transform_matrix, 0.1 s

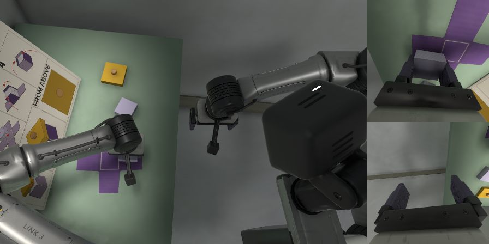R 408 7 932, 0 0 -100, 13 99 0, 94. L 388 241 823, 0 -1 -100, 18 98 -1, 53. Base. Camera 143 210 1740, 32 -15 -94, -16 -98 10
right matrix: -0.991 0.130 -0.002 0.408 0.130 0.991 -0.002 0.007 0.001 -0.002 -1.000 0.932; gripper: 0.094
left matrix: -0.984 0.177 0.004 0.388 0.177 0.984 -0.010 0.241 -0.006 -0.009 -1.000 0.823; gripper: 0.053
base: 0.000 0.000 0.000

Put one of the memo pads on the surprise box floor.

right matrix: -0.992 0.130 -0.002 0.408 0.130 0.991 -0.002 0.008 0.002 -0.002 -1.000 0.932
left matrix: -0.990 0.144 -0.003 0.380 0.144 0.990 -0.003 0.279 0.003 -0.004 -1.000 0.829; gripper: 0.047
